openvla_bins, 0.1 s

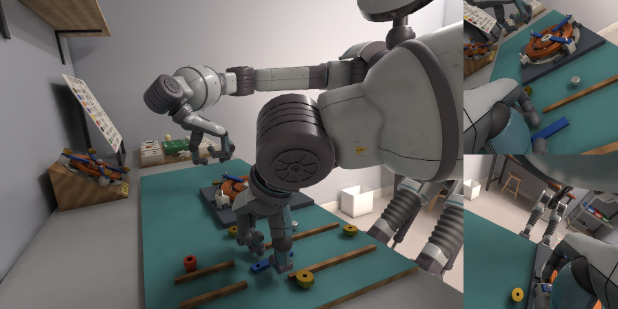R -55 31 796, 10 97 24, 98 -13 12, 18, tips 24 31 133, 25 86 135, 9 54 93. L 58 184 444, 12 97 19, 47 11 -87, 11, tips 25 -36 133, 26 -81 135, 9 -54 93. Base. Camera 313, -9 -97 -25

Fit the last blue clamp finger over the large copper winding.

128 128 128 128 128 128 39 128 128 128 128 128 128 128 128 128 128 129 128 128 128 128 24 128 128 128 128 128 128 128 128 128 128 128 128
